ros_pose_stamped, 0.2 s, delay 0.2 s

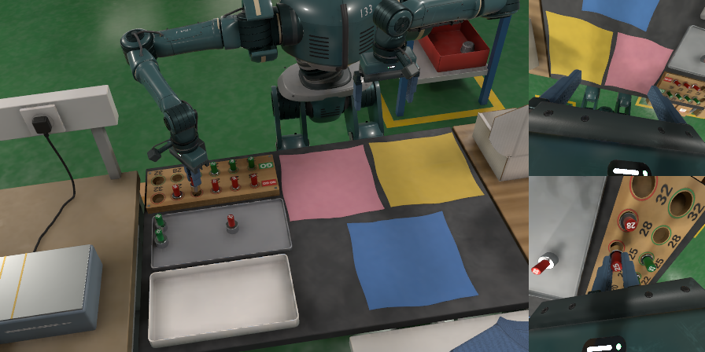R 336 -447 79, -1 0 -100, -84 -55 1, 16. L 416 22 314, 0 0 -100, 0 -100 0, 110. Base. Camera 1358 -334 1097, -70 5 -72, 15 99 -7
right_pose: {position: {x: 0.3362, y: -0.4470, z: 0.0792}, orientation: {x: 0.880, y: -0.475, z: -0.003, w: 0.004}}
right_gripper: {position: 0.0161}
left_pose: {position: {x: 0.4158, y: 0.0225, z: 0.3145}, orientation: {x: 1.000, y: 0.000, z: 0.000, w: 0.000}}
left_gripper: {position: 0.1100}
base: {forward: 0.0000, left: 0.0000, turn_left: 0.000}

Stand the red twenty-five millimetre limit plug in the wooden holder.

right_pose: {position: {x: 0.3364, y: -0.4470, z: 0.0701}, orientation: {x: 0.880, y: -0.474, z: -0.002, w: 0.003}}
right_gripper: {position: 0.0103}
left_pose: {position: {x: 0.4157, y: 0.0226, z: 0.3145}, orientation: {x: 1.000, y: 0.000, z: 0.000, w: 0.000}}
base: {forward: -0.0001, left: 0.0000, turn_left: 0.000}
